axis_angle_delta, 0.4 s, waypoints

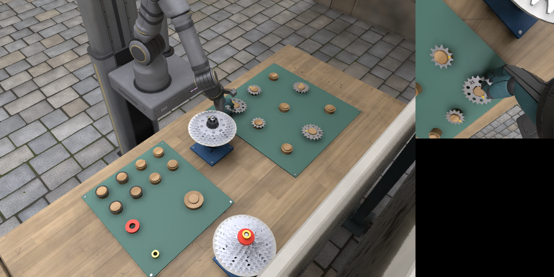R 360 147 44, 8 90 -42, -4 -42 -91, 5, tips 19 54 94, 18 71 105, 3 71 106. Base. Camera 915 -550 892, -45 46 -77, 70 71 1

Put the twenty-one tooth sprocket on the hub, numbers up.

rotation: -1.00 -0.01 -0.07 0.4; gripper: 0.0; thumb: 0.0 0.1 -0.1; index: 0.0 -1.0 0.1; middle: 0.0 -0.9 0.0
base: 0.1 0.1 0.0
